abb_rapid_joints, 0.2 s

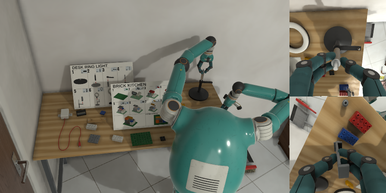R joints 94 61 -62 132 86 -84 -58, 379 -81 109, 9 18 -98, -86 51 2, 0, tips 0 -7 145, 12 8 146, -12 8 146. L joints 124 31 -85 39 106 -98 142, 638 80 216, -2 1 -100, 29 -96 -2, 7, tips 0 12 145, 12 -12 146, -12 -13 147. Torso joints 422. Base. Camera -1043 156 1416, 73 15 -67, 22 -97 3
T_ROB_R: MoveAbsJ [93.8,60.7,-61.8,131.7,86.0,-83.8,-57.8], vmax, fine, tool0;
T_ROB_R: g_MoveTo 0.0;
T_ROB_R: Set_thumb [0.0,-7.4,144.8];
T_ROB_R: Set_index [11.5,8.1,145.7];
T_ROB_R: Set_middle [-11.5,8.2,145.7];
T_ROB_L: MoveAbsJ [123.8,30.6,-85.2,39.3,105.9,-97.5,142.0], vmax, fine, tool0;
T_ROB_L: g_MoveTo 7.4;
T_ROB_L: Set_thumb [0.0,12.1,145.2];
T_ROB_L: Set_index [11.5,-12.2,145.7];
T_ROB_L: Set_middle [-11.5,-12.6,146.5];
Set_torso [421.9];
Set_base [0.0,0.0,0.0];

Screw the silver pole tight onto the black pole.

T_ROB_R: Set_thumb [0.0,17.8,129.7];
T_ROB_R: Set_index [11.5,-15.7,131.9];
T_ROB_R: Set_middle [-11.5,-15.5,131.9];
T_ROB_L: MoveAbsJ [123.6,30.9,-85.2,39.6,105.9,-97.3,142.1], vmax, fine, tool0;
T_ROB_L: g_MoveTo 0.0;
T_ROB_L: Set_thumb [0.0,-4.9,137.2];
T_ROB_L: Set_index [11.5,0.8,139.7];
T_ROB_L: Set_middle [-11.5,3.4,139.6];
Set_base [-0.1,0.0,0.0];
